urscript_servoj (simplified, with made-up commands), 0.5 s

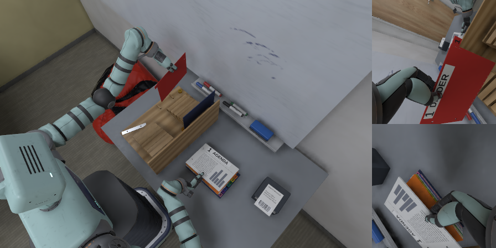R joints 35 47 -58 123 32 -101 -81, 481 -188 826, 99 2 -13, -13 -19 -97, 0, tips 15 33 105, 18 44 106, 4 44 105. L joints 79 23 11 58 93 -124 -31, 674 182 1103, 40 -2 -92, -9 99 -6, 0, tips 13 -33 103, 17 -42 104, 3 -42 105. Torso joints 230. Base. Camera 308 -381 1872, 26 37 -89, 73 -68 -8
right: servoj([0.6127, 0.8260, -1.0180, 2.1412, 0.5536, -1.7599, -1.4187])
right: rq_move(255)
right: set_thumb([0.015, 0.033, 0.105])
right: set_index([0.018, 0.044, 0.106])
right: set_middle([0.004, 0.044, 0.105])
left: servoj([1.3854, 0.4063, 0.1888, 1.0150, 1.6149, -2.1628, -0.5402])
left: rq_move(255)
left: set_thumb([0.013, -0.033, 0.103])
left: set_index([0.017, -0.042, 0.104])
left: set_middle([0.003, -0.042, 0.105])
set_torso([0.230])
set_base([0.000, 0.000, 0.0000])

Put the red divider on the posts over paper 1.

right: servoj([0.7229, 0.7991, -0.8464, 2.0471, 1.2343, -1.9604, -1.4479])
right: set_index([0.018, 0.043, 0.106])
right: set_middle([0.004, 0.044, 0.104])
left: servoj([1.4782, 0.2737, 0.0981, 1.3240, 1.4482, -2.0690, 0.0363])
left: rq_move(254)
left: set_thumb([0.015, -0.047, 0.098])
left: set_index([0.017, -0.033, 0.100])
left: set_middle([0.004, -0.038, 0.103])
set_torso([0.229])
set_base([0.000, 0.000, 0.0004])
